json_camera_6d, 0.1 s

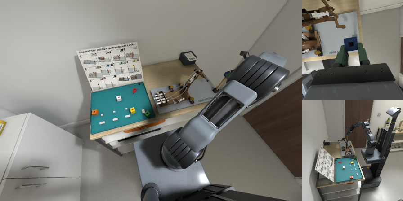R 505 -157 691, -15 6 99, 96 -25 16, 29. Base. Camera 682, 0 -57 -82
{"arm": {"position": [0.505, -0.157, 0.691], "rotation": [-0.255, -0.967, 0.022, 0.956, -0.248, 0.159], "gripper": 0.029}, "base": [0.000, 0.000, 0.000]}

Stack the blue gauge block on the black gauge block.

{"arm": {"position": [0.504, -0.154, 0.696], "rotation": [-0.255, -0.967, 0.022, 0.955, -0.248, 0.160], "gripper": 0.000}, "base": [0.000, 0.000, 0.000]}
